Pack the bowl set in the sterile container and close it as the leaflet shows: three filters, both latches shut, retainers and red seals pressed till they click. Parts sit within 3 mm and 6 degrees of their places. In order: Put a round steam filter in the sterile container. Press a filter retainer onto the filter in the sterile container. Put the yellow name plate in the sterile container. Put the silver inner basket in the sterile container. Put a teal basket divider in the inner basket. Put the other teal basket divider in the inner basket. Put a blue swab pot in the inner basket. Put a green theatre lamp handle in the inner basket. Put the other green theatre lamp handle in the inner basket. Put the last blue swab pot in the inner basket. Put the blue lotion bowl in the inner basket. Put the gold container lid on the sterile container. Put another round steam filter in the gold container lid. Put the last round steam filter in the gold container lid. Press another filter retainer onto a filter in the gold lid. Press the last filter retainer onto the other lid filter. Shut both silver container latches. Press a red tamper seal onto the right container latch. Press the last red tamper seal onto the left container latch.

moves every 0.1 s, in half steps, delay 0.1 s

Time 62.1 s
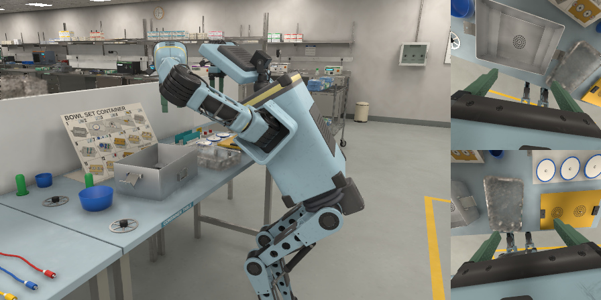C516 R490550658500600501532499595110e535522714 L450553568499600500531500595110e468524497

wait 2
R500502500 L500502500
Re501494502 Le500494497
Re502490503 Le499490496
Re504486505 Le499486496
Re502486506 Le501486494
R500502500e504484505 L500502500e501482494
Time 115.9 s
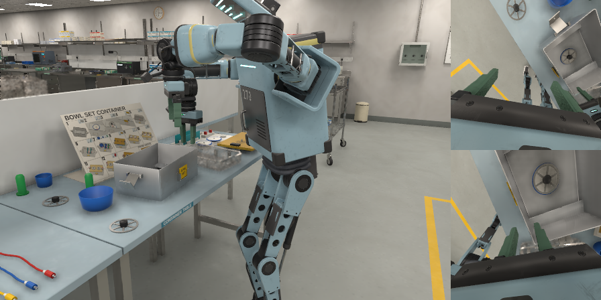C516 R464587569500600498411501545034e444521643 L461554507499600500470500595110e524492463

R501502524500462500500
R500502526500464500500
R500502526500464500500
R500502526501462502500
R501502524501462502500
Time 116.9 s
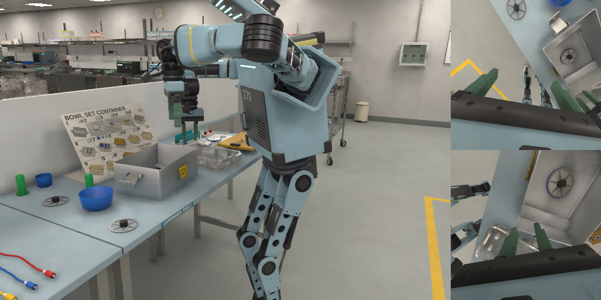C516 R464588583500600498403499476034e443520657 L461553507499600500470500595110e524493462

R500504526500462500500
R500506526500464500500
R503506526500462500500
R500506526501462502500
R500506526501462502500
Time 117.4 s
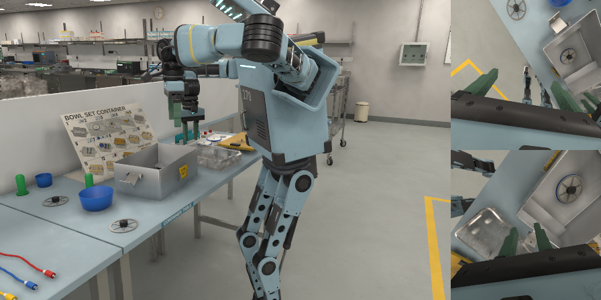C516 R464590590500600498417499444034e444520664 L461553507499600500470500595110e524493462

R500506526502464499500e504492522
R503506526502464499500
R501506524500462500500
R501508524500462500500
R500506526500462500500
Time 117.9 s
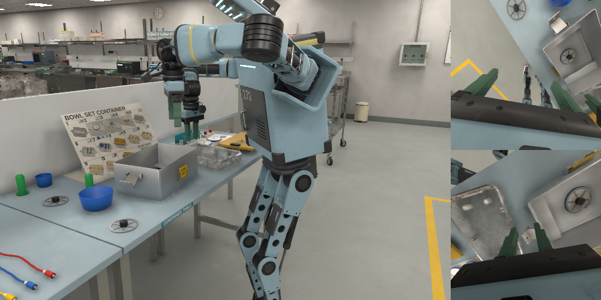C516 R465591596500600499441499419034e445519670 L461553507499600500470500595110e524492462

R500506526500462500500
R498508524500464500500
R500510523500464500500
R500510523500462500500
R502508522500462500500
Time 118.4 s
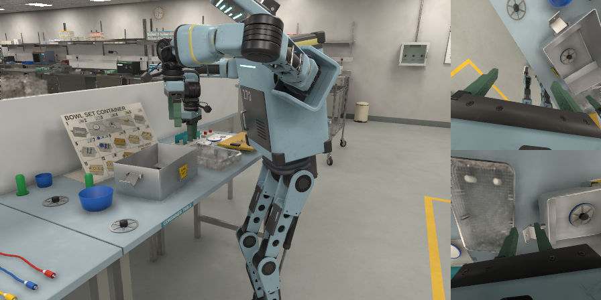C516 R465594603501600499473499404034e447520677 L461553507499600500470500595110e524493462

R502508522500462500500e508494519
R502510522500464500500e506494518
R499510521500464503500
R500512523501462502500
R500510520500462500500
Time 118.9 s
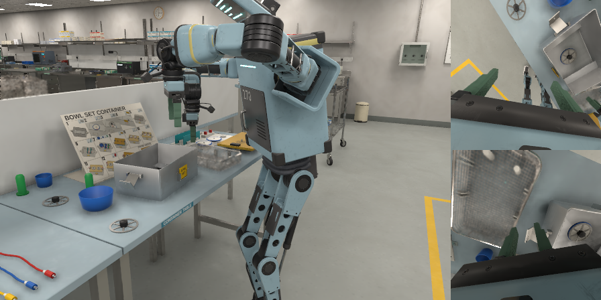C516 R465596609500600499508499400034e449520682 L461554507499600500470500595110e524493462

R502512519500462500500
R501514517500464500500
R500512516500464500500
R500514516500462500500
R500514516500462500500
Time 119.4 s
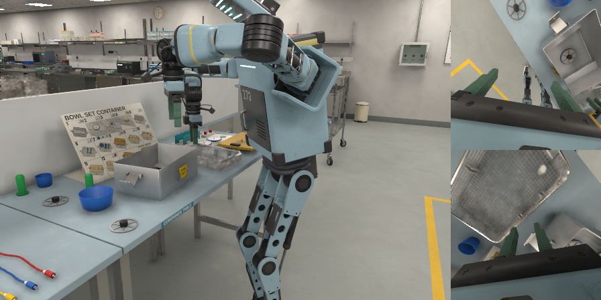C516 R465599614500600499541499409034e451520686 L461553507499600500470500595110e524493462

R500514513500464500500
R500514510500464500500e502496503
R501516507500464500500
R499516506500464500500
R501514504500472500500
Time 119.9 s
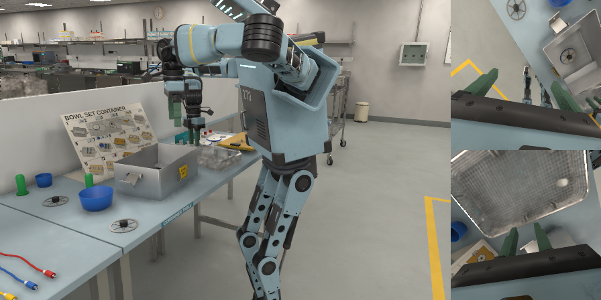C516 R465603617500600499570499429034e452520688 L461553507499600500470500595110e524492463

R500510503500482500500
R501506502500490500500
R500502500500494500500
hold
hold
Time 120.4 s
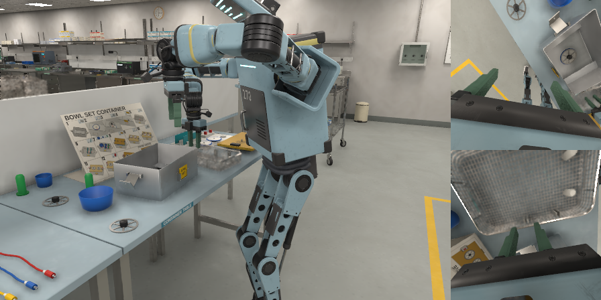C516 R465606618501600499581499441034e452521688 L461553507499600500470500595110e524492463

hold
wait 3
R500528500500500503500
R500554503
R501570502
R498570501
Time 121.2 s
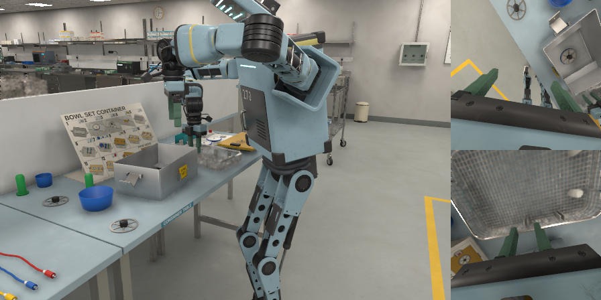C516 R465613618499600499581500441034e452524687 L461554507499600500470500595110e524492463

R500558500
R500542500
R500522500
hold
hold
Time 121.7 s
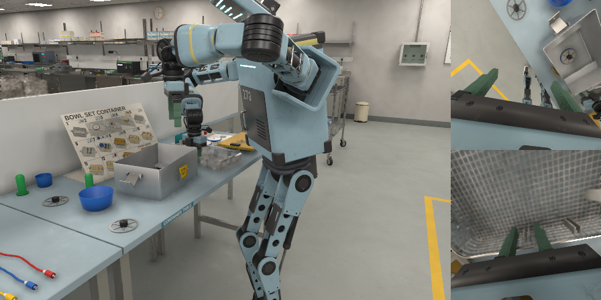C516 R465624618499600499581500441034e451532684 L461553507499600500470500595110e524492463

R501498502500500500466
hold
R500500500
hold
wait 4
R491480507
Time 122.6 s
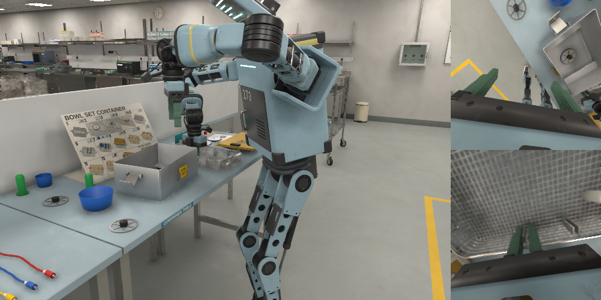C516 R465624618500600499581500441012e451532685 L461553507499600500470500595110e524492463

R480458516
R467436529e514448537
R457424536502502499500
R458414528502506499500
R467406513502512499500
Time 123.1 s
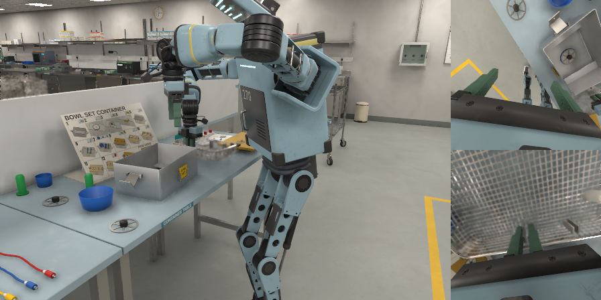C516 R458612623499600498581500441012e455523693 L461553507499600500470500595110e524493462

R476404501502520499500
R479408496502526499500
R484434492502530499500
R490462490502532499500e495478491
R495480487502532499500e490484485
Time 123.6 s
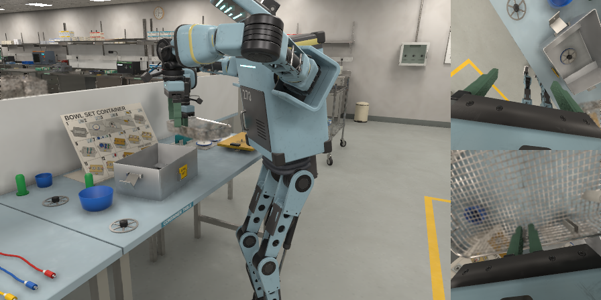C516 R451590624499600499568500426012e459513698 L461553507499600500470500595110e524492462

R495486484502532499500e489490483
R494488482500534497500e491494482
R496490482500534497500e491494482
R496492482500532497500e490494485
R496492482500532497500e489496483
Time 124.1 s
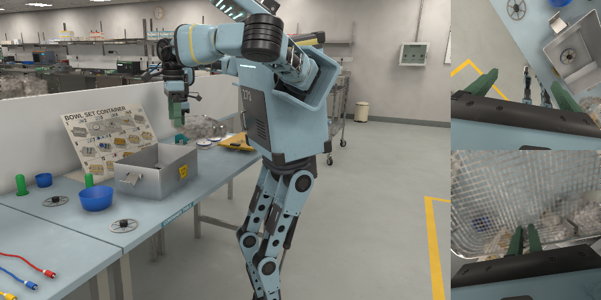C516 R450586620499600499541500409012e456510694 L461553507499600500470500595110e524492463

R494490482499532498500e492496483
R494490479500532500500e491496482
R494492479500532497500e490496480
R495496481500532497500e490496480
R492494481499534498500
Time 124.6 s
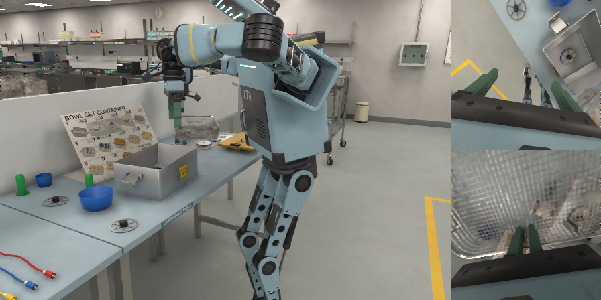C516 R448584615500600499511499401012e453509689 L461553507499600500470500595110e524492463

R494492479499534498500
R497494480500532497500
R494494479499532498500
R493496478499532498500
R494496479499534498500
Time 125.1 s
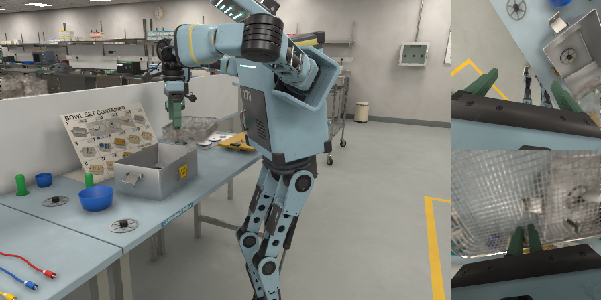C516 R446583610500600499479499402012e451508684 L461553507499600500470500595110e524492463

R496496478499534498500
R496494478499532498500e494492479
R493496478499532498500
R493496478499532498500
R494498477498532497500
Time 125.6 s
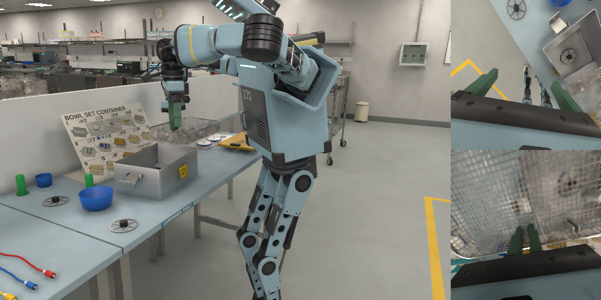C516 R444582604499600499450499414012e449507678 L461553507499600500470500595110e524492463

R493496478496534498500
R493496478497534500500
R494496479499532498500
R496498478499532498500
R494498477497532500500e496494478
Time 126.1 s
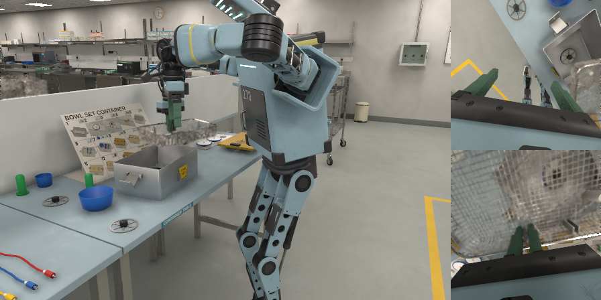C516 R442582598500600499425499434012e447508673 L461553507499600500470500595110e524492463

R493496478497532500500
R493496478497534500500
R496498478497534500500
R494498477497532500500
R493498475497532500500
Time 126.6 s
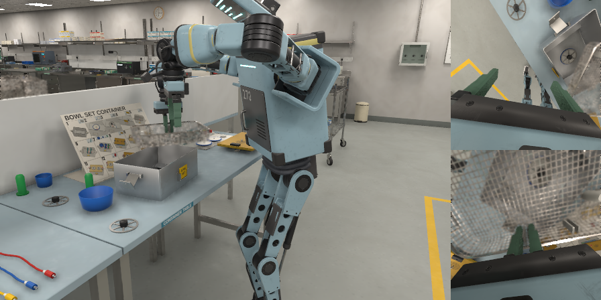C516 R441582592500600499408499461012e446507667 L461553507499600500470500595110e524492463

R495498474497534500500
R496498472497534500500
R496498472497532500500e496494472
R497498474497532500500
R496498472497532500500
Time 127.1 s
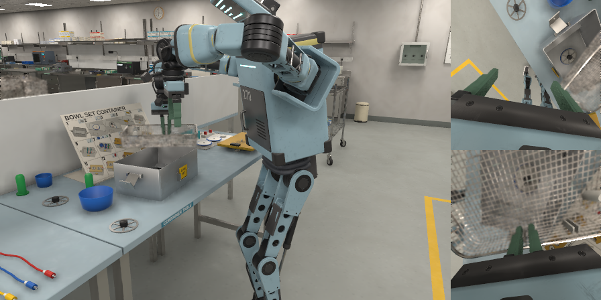C516 R439582585500600498400500492012e445507660 L461553507499600500470500595110e524492463

R498498471498532501500
R499500470498534501500
R499498473496534501500
R499498473496532501500
R499498473498532501500
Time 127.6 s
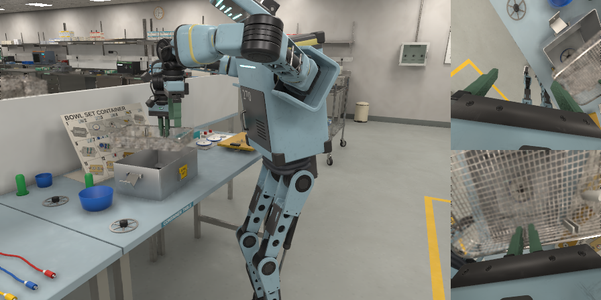C516 R439583578499600498403500524012e444507653 L461553507499600500470500595110e524493462

R501500472498532501500e501496466
R501500472498532501500e504494469
R501500472497532502500e502498473
R502500473496534501500e500500474
R503502478497534500500
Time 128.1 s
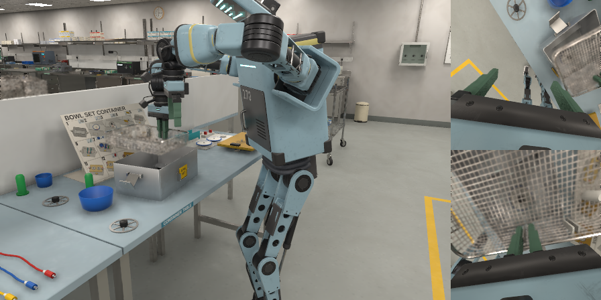C516 R439583570498600498417500555012e444507644 L461554507499600500470500595110e524493462

R502496476498532501500
R503498478500532503500
R506502478498532501500
R504502479497532502500
R505500481497534502500
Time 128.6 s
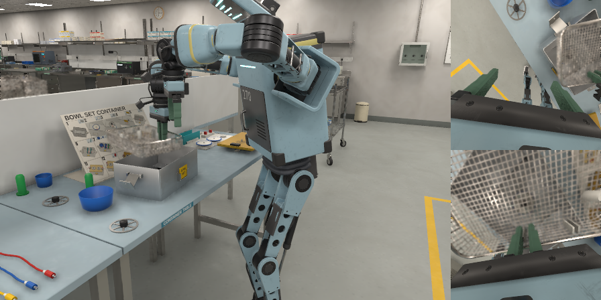C516 R440584564498600498436500577012e445508639 L461553507499600500470500595110e524493462

R505500483498534501500
R508502484498532501500e506494478
R509502483500532503500e507492477
R509502483500532503500e506496478
R510506484500532503500e504500479
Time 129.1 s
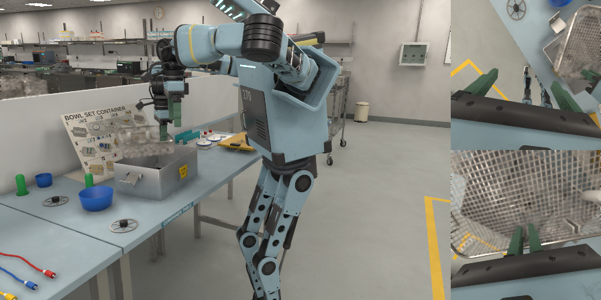C516 R441585559498600498463501593012e446507634 L461553507499600500470500595110e524492463

R513506485498534501500e504500479
R515502483498534501500e504498479
R515504483500534503500e506500478
R515508483500532503500e506500478
R516506485500532503500e507498479
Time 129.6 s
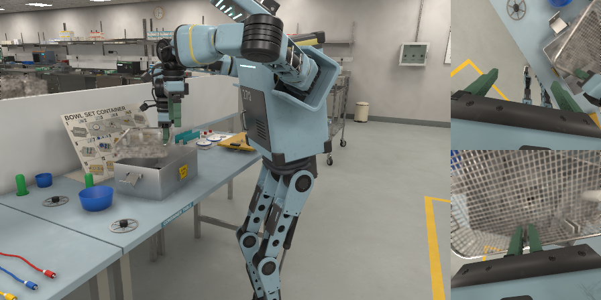C516 R445587555497600499495501600012e447508629 L461554507499600500470500595110e524493463

R516508488500530500500e505500481
R511502491501518502500e505498486
Re502498493
hold
R498498501501500502500
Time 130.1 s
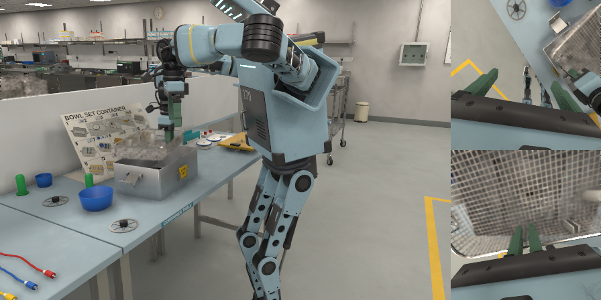C516 R448588552497600499515501599012e448508625 L461553507499600500470500595110e524492463

R500500500501504502500
R508502494501516502500
R515506490500526503500
R515506490500524503500e505496486
R511504494501518502500e504496489
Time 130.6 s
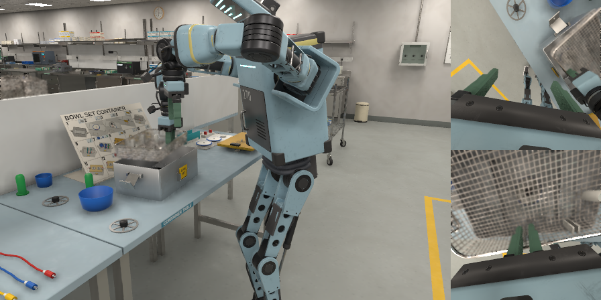C516 R450589551497600500526501597012e449509624 L461553507499600500470500595110e524492463

R505500496501510502500e504496492
R503498498
R502498499
R502498499501502502500
hold
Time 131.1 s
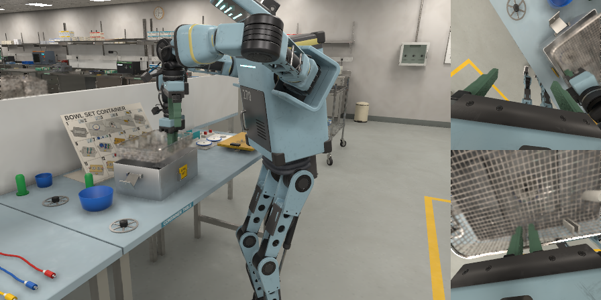C516 R451590550497600500534501594012e449508622 L461553507499600500470500595110e524492463

hold
hold
R498518501
R498542501502500499500
R501562502e500536490
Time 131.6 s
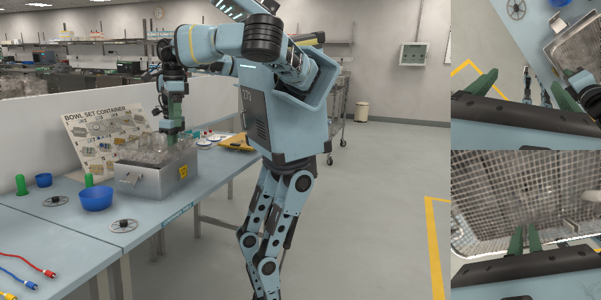C516 R451593550497600500535501594012e449509622 L461553507499600500470500595110e524492463

R498570501e503538488
R498572501e505542486
R500568500e505542486
R502554499e506532488
R500538500e504522492
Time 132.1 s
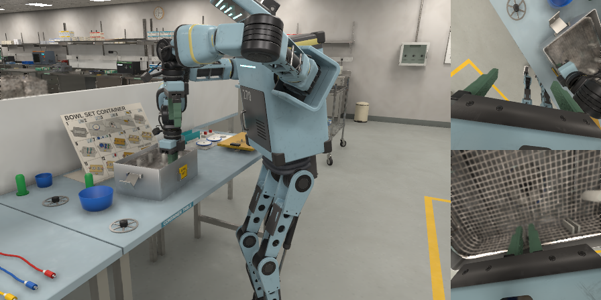C516 R451612550499600500535500594012e450521619 L461554507499600500470500595110e524492462

R498516501e505508496
Re502502499
hold
hold
R500502500
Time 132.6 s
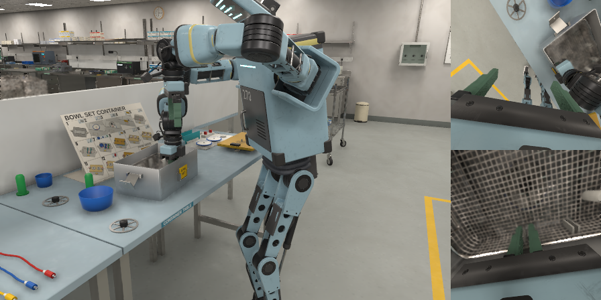C516 R451616550499600500535501594012e450525618 L461554507499600500470500595110e524493462

R500508500500502500500
hold
hold
hold
hold
R500502500500500497518
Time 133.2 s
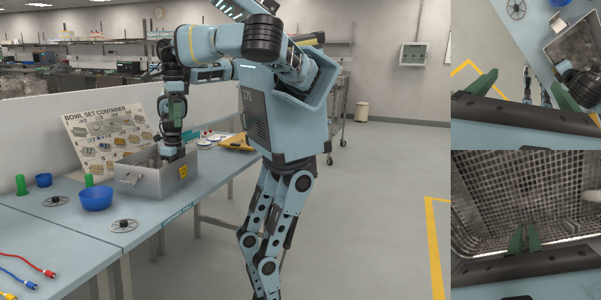C516 R451617550498600500536501593012e450526618 L461553507499600500470500595110e524493462

hold
hold
R500500500500500500500
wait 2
R500476500e498478501
R500452500e497462505
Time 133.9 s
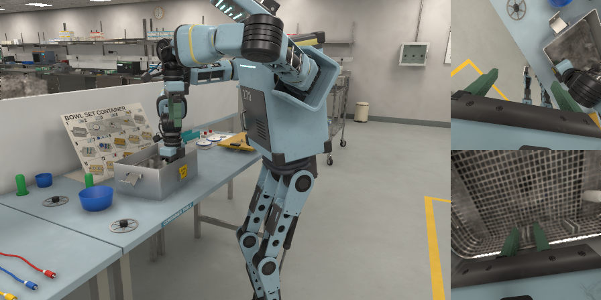C516 R451617550499600500536500593030e450526618 L461554507499600500470500595110e524493462

R499436498
R501436502
R499428506500494500500
R500424516500486500500
R496438546500478500500e487452551
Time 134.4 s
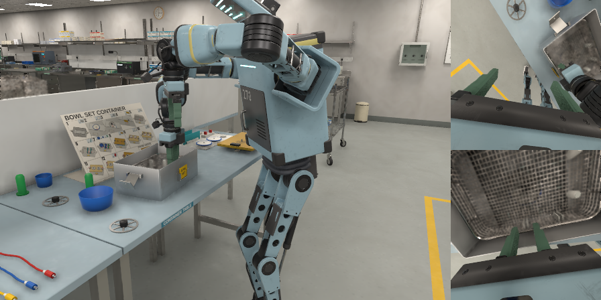C516 R451601550499600500534501594030e449515621 L461554507499600500470500595110e524492463

R496460579500470500500e484458576
R493476602502468499500e483468595
R494482609502470499500e487474604
R495490611502474499500e491482606
R494492612500476500500e499484610
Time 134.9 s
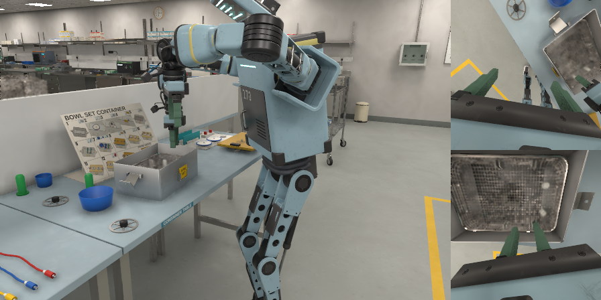C516 R450591571499600499510501599030e445505642 L461554507499600500470500595110e524492463

R494496612500478500500e507490609
R495496613502478499500e515492610
R495498613502478499500e522496610
R494498612502478499500e531500611
R495500611502480499500e539504609
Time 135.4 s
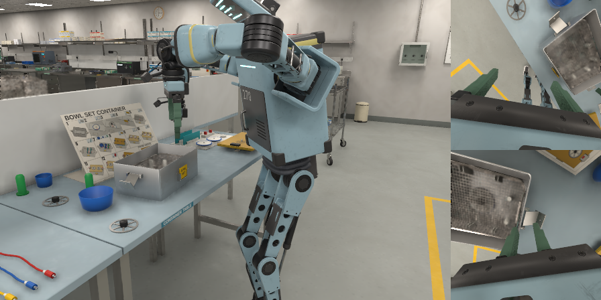C516 R449589601499600499488501599030e448502672 L461553507499600500470500595110e524493462

R494500612500480500500
R495504613500480500500e560532616
R495504613503480500500e568542612
R495504613503480500500e579546608
R495504611502482499500
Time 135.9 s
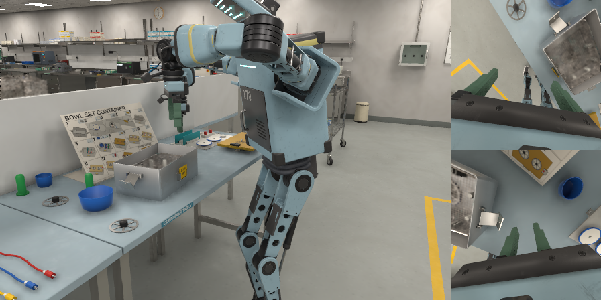C516 R447589631499600499470501595030e462508703 L461554507499600500470500595110e524493462

R494504612502482499500
R494504612503480500500
R495508613501480502500
R495508613500480500500
R495508611502480499500
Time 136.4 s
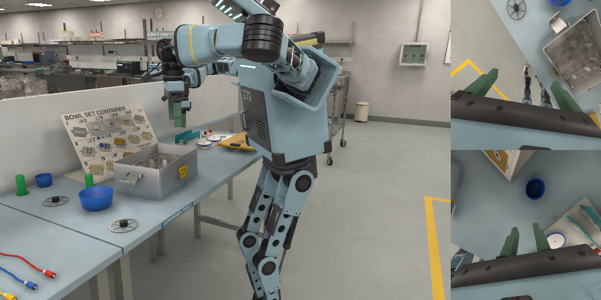C516 R446591661499600499453501588030e487519725 L461553507499600500470500595110e524493462

R495510611502478499500
R495510611503478500500
R495512611503478500500e566524517
R495512611500478500500e557526511
R495514611500476500500e549520507
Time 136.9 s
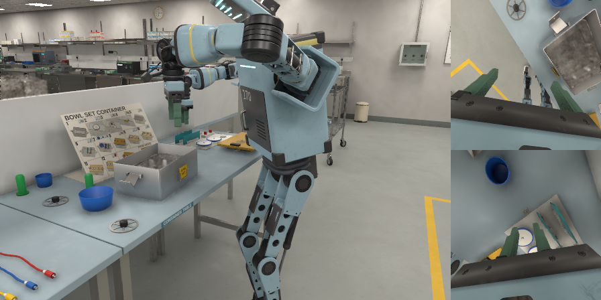C516 R444593691499600499437500577030e509526732 L461553507499600500470500595110e524493462

R495516611500474500500e536512504
R497522609502474499500e524510502
R496528605502470499500
R494528593503468500500
R494524563501474502500
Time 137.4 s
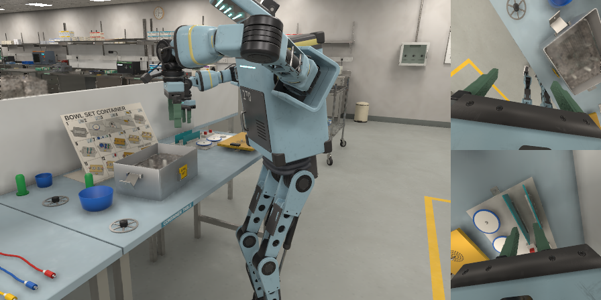C516 R443599720500600499420501560030e518530733 L461554507500600500470500595110e523493462

R497522532501482502500
R497514512501488502500
R499506506
R500502500500498500500
hold
